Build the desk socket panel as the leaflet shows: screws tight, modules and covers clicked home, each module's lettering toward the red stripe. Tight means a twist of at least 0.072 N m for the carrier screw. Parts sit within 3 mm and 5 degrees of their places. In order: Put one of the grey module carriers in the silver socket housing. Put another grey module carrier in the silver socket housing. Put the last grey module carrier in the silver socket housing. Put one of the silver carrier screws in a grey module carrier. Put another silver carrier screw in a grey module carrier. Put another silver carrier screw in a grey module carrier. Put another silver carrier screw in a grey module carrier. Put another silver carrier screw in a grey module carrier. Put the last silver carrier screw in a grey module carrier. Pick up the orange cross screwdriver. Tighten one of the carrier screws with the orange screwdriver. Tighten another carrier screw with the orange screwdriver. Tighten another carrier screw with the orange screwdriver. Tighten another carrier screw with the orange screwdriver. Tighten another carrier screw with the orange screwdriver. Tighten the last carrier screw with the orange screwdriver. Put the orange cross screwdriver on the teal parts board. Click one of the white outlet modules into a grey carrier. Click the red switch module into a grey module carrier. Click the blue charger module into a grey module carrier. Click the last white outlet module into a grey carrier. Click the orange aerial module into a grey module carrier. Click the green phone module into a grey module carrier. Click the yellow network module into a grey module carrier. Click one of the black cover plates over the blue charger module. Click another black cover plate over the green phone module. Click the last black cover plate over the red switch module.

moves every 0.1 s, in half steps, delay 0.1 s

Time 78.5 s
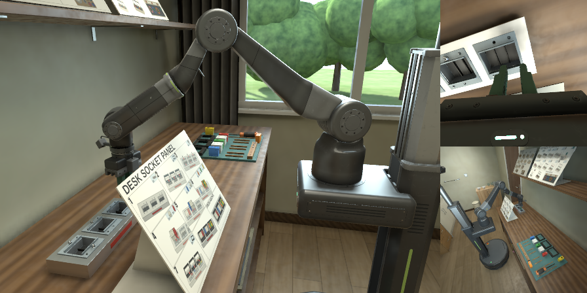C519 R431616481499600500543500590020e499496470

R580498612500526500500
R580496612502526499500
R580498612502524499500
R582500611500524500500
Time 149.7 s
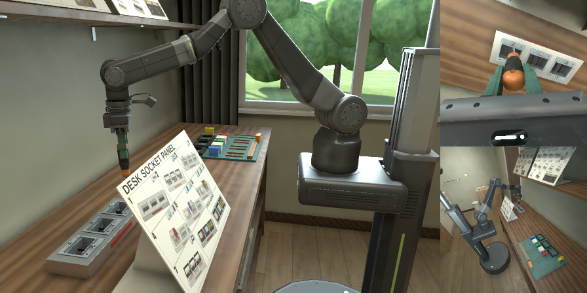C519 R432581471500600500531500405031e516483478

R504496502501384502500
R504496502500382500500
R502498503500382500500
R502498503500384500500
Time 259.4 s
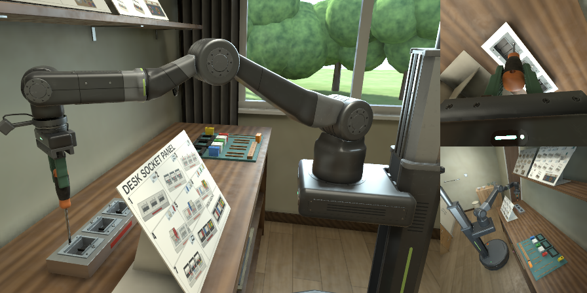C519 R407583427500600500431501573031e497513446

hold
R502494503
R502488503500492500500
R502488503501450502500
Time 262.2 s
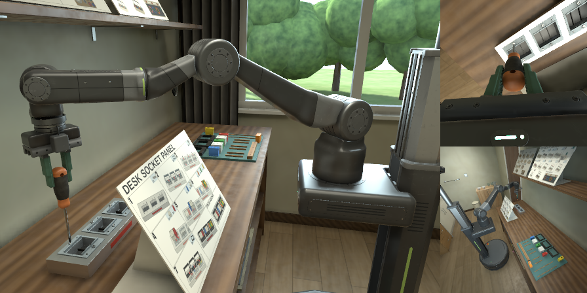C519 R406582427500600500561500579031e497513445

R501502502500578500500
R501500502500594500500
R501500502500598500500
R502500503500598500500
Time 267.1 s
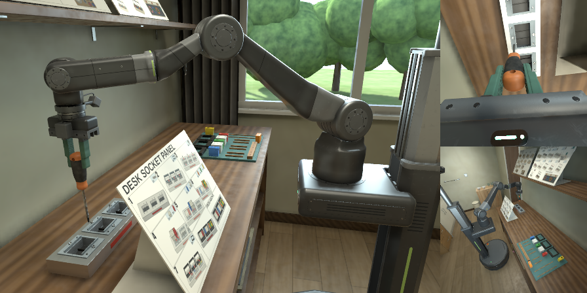C519 R410579448500600500600500494031e501499457

R510498520502394499500
R507498512500394500500
R504498505500402500500
R504496502500440500500
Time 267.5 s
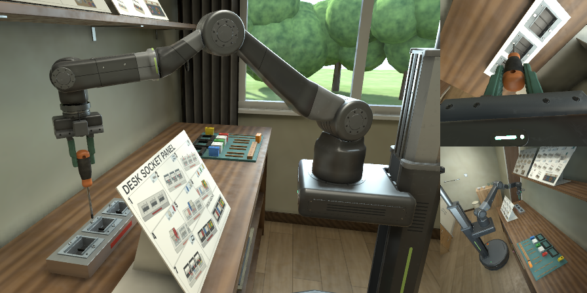C519 R411580451500600500580500560031e501498458

R503498500500478500500
R503496500498496501500
hold
hold
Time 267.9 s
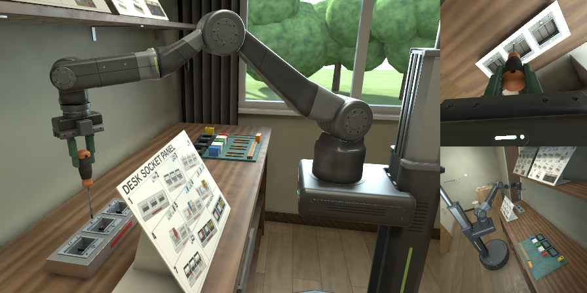C519 R412579450500600500568500573031e501498458

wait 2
R501504502
R501510502
R501510502
R501508502500508500500
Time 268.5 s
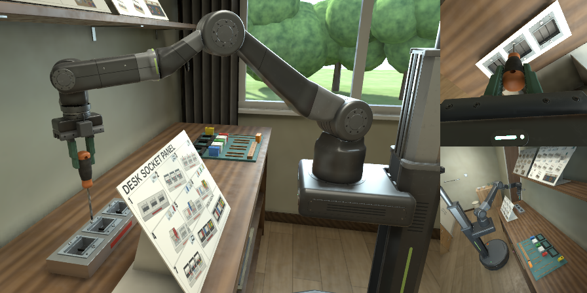C519 R411581450500600500568500573031e501498458

R501506502500548500500
R501504502500592500500
R502504503500614500500
R501504504500618500500
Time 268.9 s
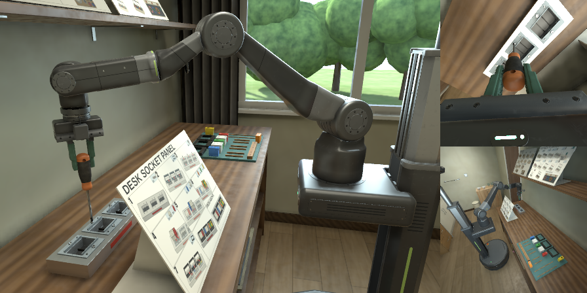C519 R411582450500600500590500544031e501499458

R501504504500618500500
R500504503502616499500
R502504503502616499500
R502502503500618500500
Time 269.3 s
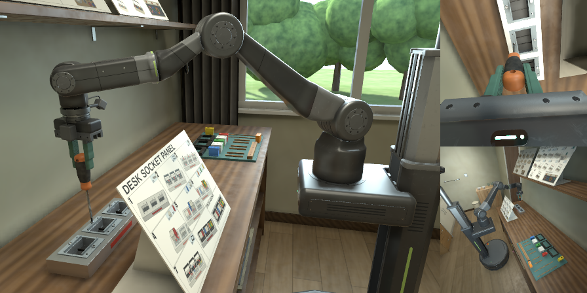C519 R411582451500600500591500458031e500500458

R504502505500618500500
R504502505500616500500
R505502504500616500500
R505502504500618500500
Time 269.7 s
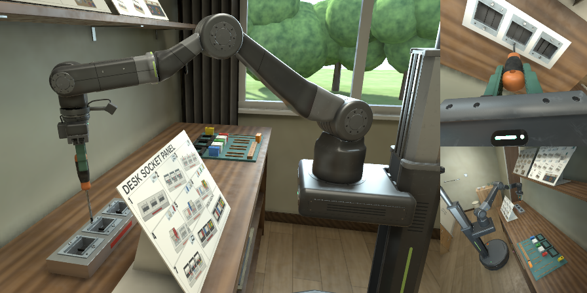C519 R411582451500600500525500403031e500500458

R504502502500618500500
R504502502500618500500
R504502502500616500500
R504502502500616500500
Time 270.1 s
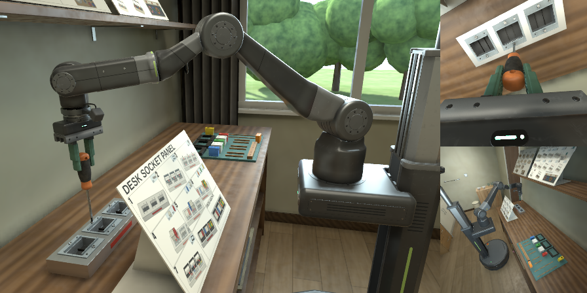C519 R411582451500600500432500427031e500499458

R504502502500618500500
R506502501501618502500
R506502501501616502500
R504502502500616500500
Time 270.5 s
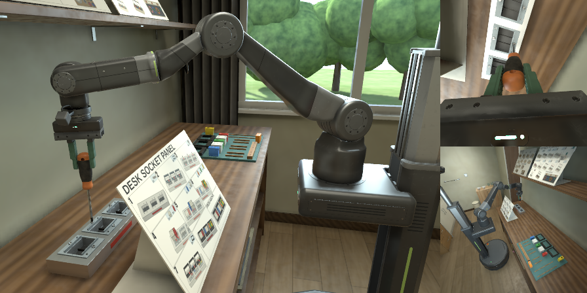C519 R411582451500600500400500496031e501499458

R504502502500618500500
R503502500500610500500
R503502500501568502500
hold
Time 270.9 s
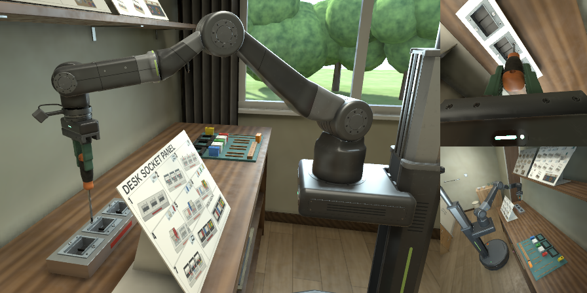C519 R412582451500600499432501573031e501498458

hold
R502502503500500500500
hold
hold
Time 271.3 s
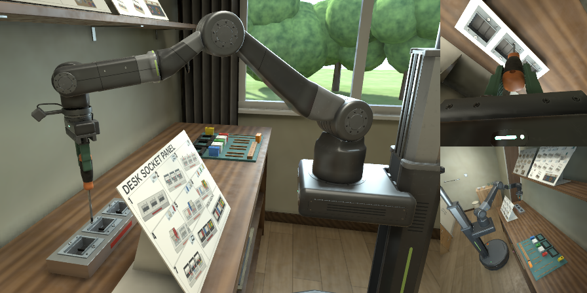C519 R412582451500600499440501580031e501498458

R504496502
R502490503501492502500
R502488503501450502500
R502492503501406502500
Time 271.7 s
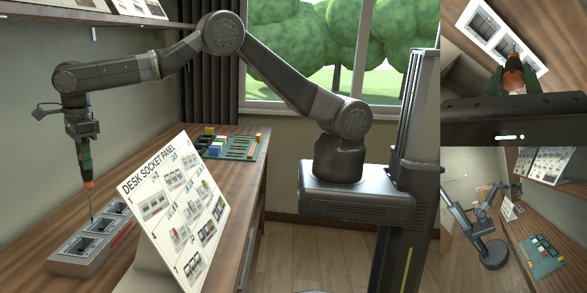C519 R412582451500600500434500575031e501498458

R501498502500388500500
R500498503500384500500
R500498503500384500500
R502496503500384500500
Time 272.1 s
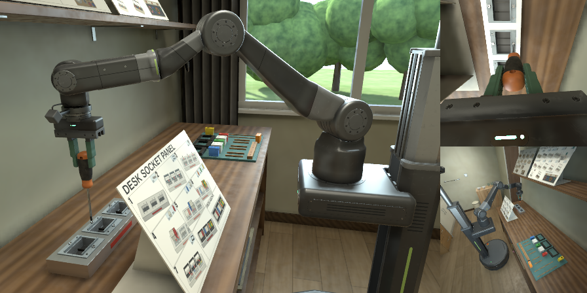C519 R411581452500600500400500501031e501498458

R501496502500384500500
R501498502500382500500
R501498502500382500500
R500498500500384500500
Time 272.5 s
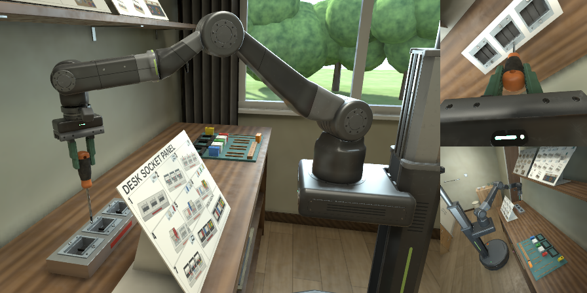C519 R411581452500600500446500416031e501499459

R500498500500384500500
R502498499500384500500
R503496500500384500500
R503498500501382502500
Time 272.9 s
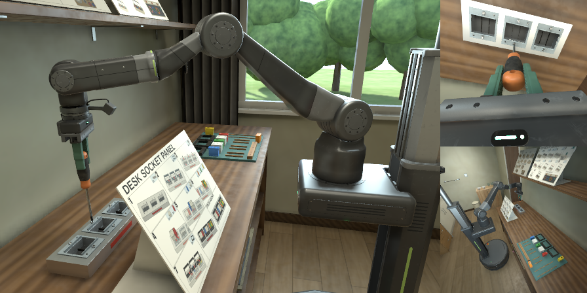C519 R411581451500600500519500402031e500499458

R503498500501382502500
R504498499500384500500
R504496499500384500500
R503498500500384500500
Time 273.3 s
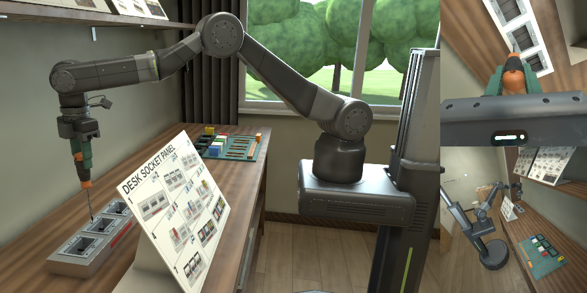C519 R411581451500600500588500453031e501499458

R503498500500382500500
R503498500500382500500
R506496501500384500500
R506498501498392501500
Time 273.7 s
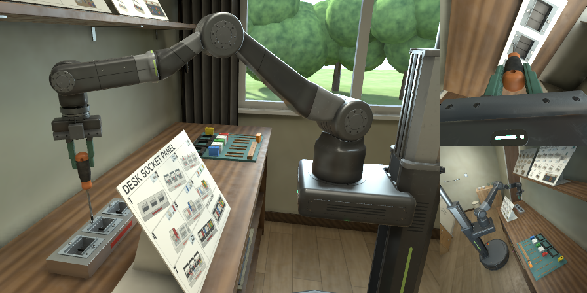C519 R411581451500600500587500549031e501499458

R504504502498432501500
R502508503500484500500
R501506502500546500500
R501504502502594499500
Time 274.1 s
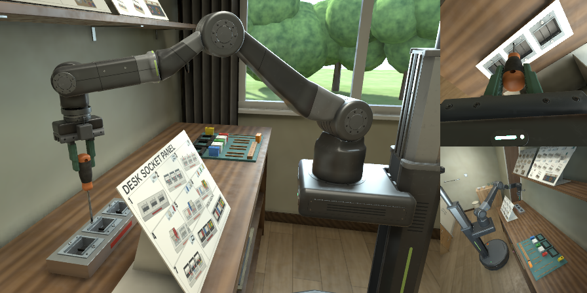C519 R411582451500600499579501562031e501499458

R501502502502614499500
R502502503500618500500
R502502503500618500500
R501502504500618500500
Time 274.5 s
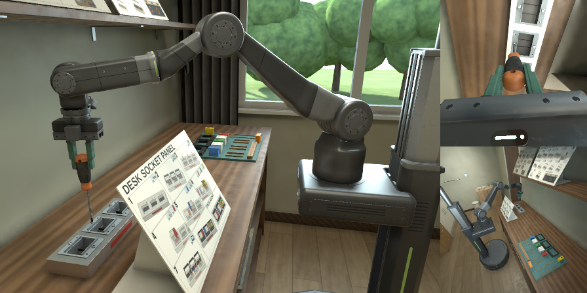C519 R411582451499600500600501491031e501499458

R501502504499618498500
R502502503499620498500
R502502503500620500500
R504502502500618500500
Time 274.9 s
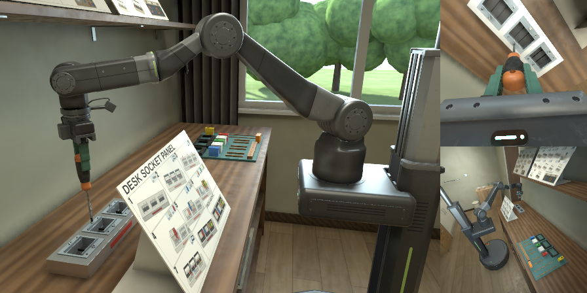C519 R411582451500600500555500417031e500499458

R502502503500618500500
R502502503500618500500
R504502502500620500500
R504502502500620500500
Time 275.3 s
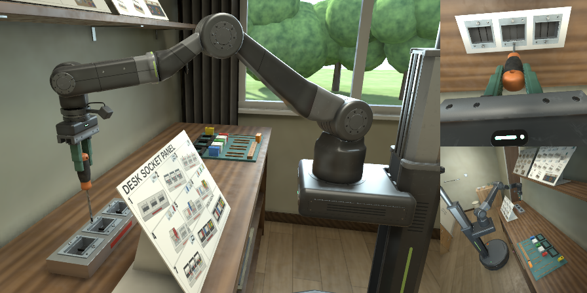C519 R411582451500600500471500404031e500499458

R504502502500618500500
R504502502498618501500
R504502502498618501500
R504502502500620500500
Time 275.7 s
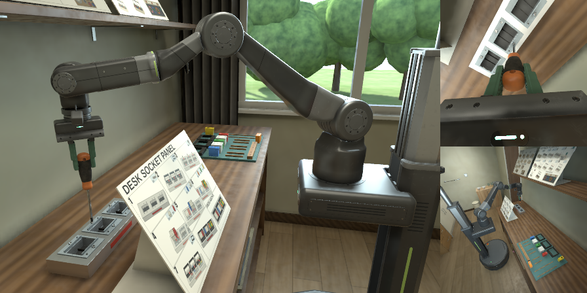C519 R411582452500600500407500462031e501499458

R503502500500620500500
R503502500501618502500
R504502499501618502500
R503502500501610502500
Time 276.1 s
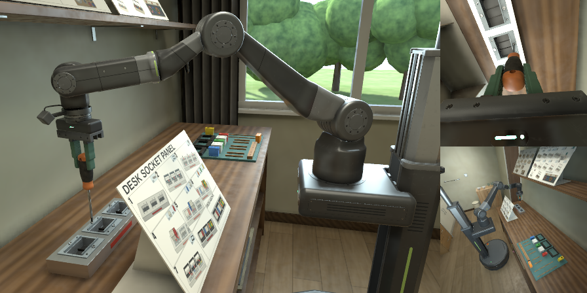C519 R412582451500600500412500548031e501499458

R503502500500570500500
R502502503500526500500
hold
hold
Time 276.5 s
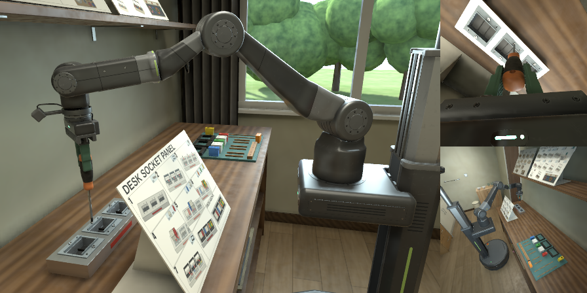C519 R412582451500600499439501580031e501499458

R501496502
R501490502501494502500
R502490503501452502500
R502492503501406502500
R502496503500388500500
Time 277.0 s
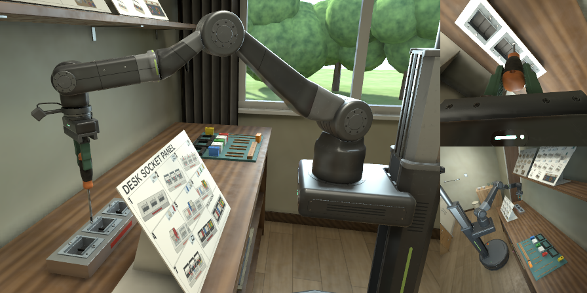C519 R412582451500600500428500569031e501498458

R502496503500384500500
R502498503500384500500
R501498502500384500500
R501498502500384500500
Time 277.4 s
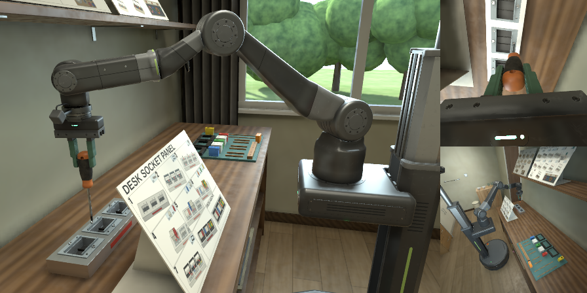C519 R411581452500600500401500490031e501498458

R501496502500382500500
R501496502500382500500
R500498500500384500500
R500498500500384500500
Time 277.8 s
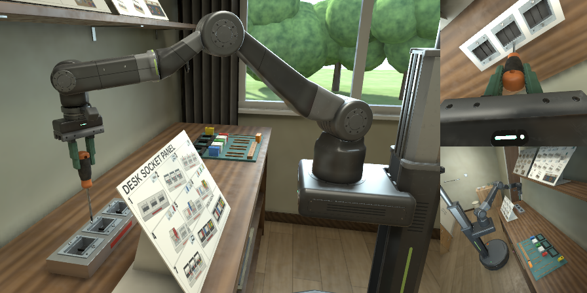C519 R411581452500600500446500416031e501498458

R500498500500384500500
R502498499500384500500
R503498500500382500500
R503498500500382500500
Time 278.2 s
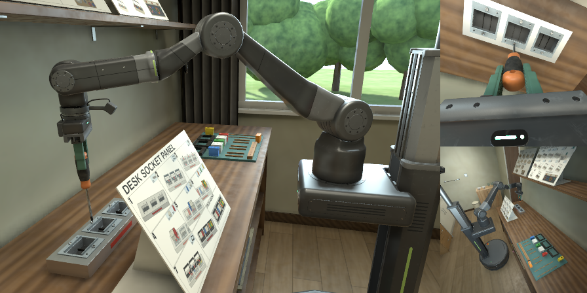C519 R411581451500600500530500405031e500499458

R503498500500384500500
R504498499500384500500
R504496499498384501500
R503496500498382501500
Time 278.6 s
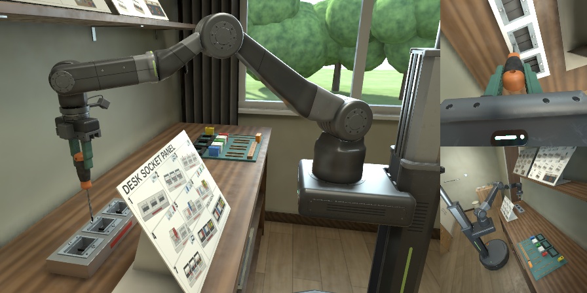C519 R411581451501600500597500474031e501499458

R504498502501382502500
R504498502501384502500
R504498499500392500500
R504504502500432500500
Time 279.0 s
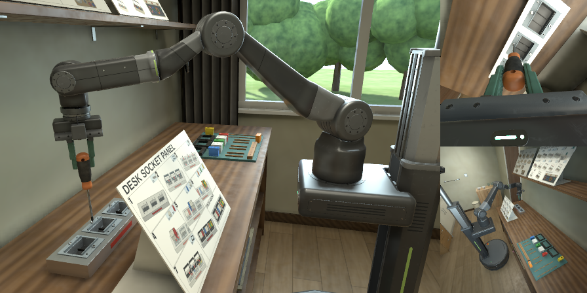C519 R411582451500600500587500549031e501499458

R504508502500484500500
R502506503500546500500
R501504502500594500500
R501502502500614500500
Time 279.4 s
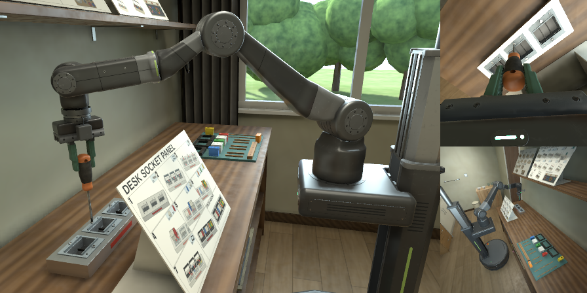C519 R411582451500600500579501561031e501499458

R501502502500618500500
R501502504499618498500
R501502504499618498500
R502502503500618500500
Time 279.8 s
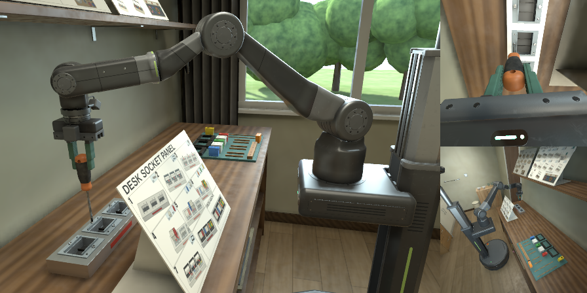C519 R411583451500600500598500480031e500499458

R502502503500618500500
R502502503500618500500
R502502503499618498500
R502502503500620500500
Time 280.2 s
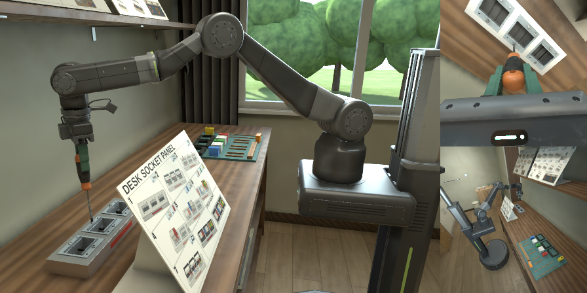C519 R411583451500600500536500407031e500499458

R502502503500620500500
R504502502500618500500
R504502502500618500500
R504502502500618500500
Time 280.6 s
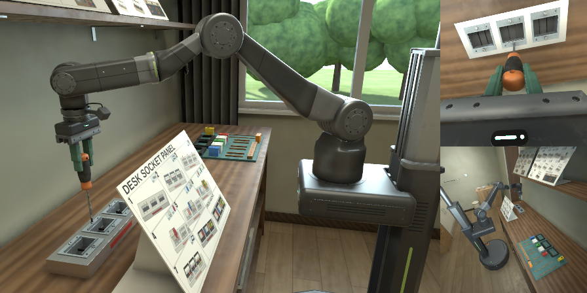C519 R411583451500600500460500408031e500499458

R504502502500618500500
R504502502500618500500
R504502502500618500500
R504502502501620502500
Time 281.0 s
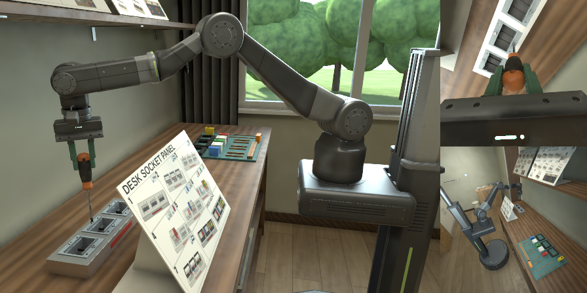C519 R411583451500600500404500473031e500499458

R506502501501620502500
R503502500501618502500
R503502500500610500500
R501502502500570500500
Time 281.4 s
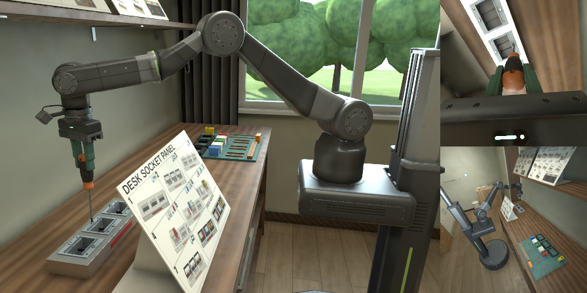C519 R412583451500600500419500558031e501498458

hold
hold
hold
R504496502
